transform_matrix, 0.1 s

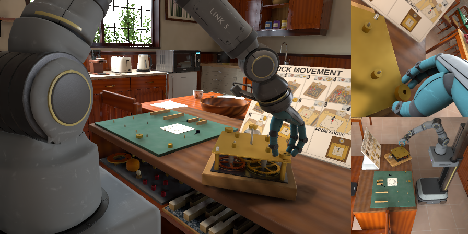R 511 -113 106, -5 0 -100, 92 -40 -5, 31, tips 12 18 104, 20 61 106, 6 62 105. Base. Camera -28 -344 323, 65 71 -26, 74 -67 1
matrix: 0.398 0.916 -0.054 0.511 0.917 -0.398 -0.001 -0.113 -0.023 -0.049 -0.999 0.106; gripper: 0.031; thumb: 0.012 0.018 0.104; index: 0.020 0.061 0.106; middle: 0.006 0.062 0.105
base: 0.000 0.000 0.000

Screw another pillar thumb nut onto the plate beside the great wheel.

matrix: -0.118 0.992 -0.052 0.515 0.993 0.117 -0.018 -0.114 -0.012 -0.054 -0.998 0.113; middle: 0.006 0.061 0.105
